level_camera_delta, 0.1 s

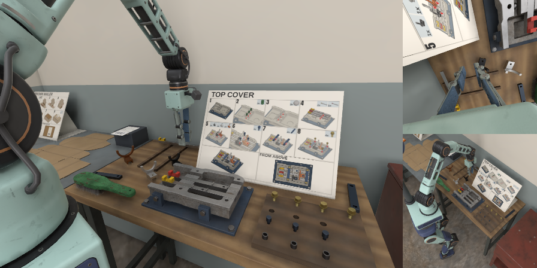R -80 270 709, 1 100 2, -45 2 -89, 27. Base. Camera 360, -2 34 94, 100 6 0

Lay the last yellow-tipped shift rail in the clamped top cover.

R483500559502500499500 B500500500
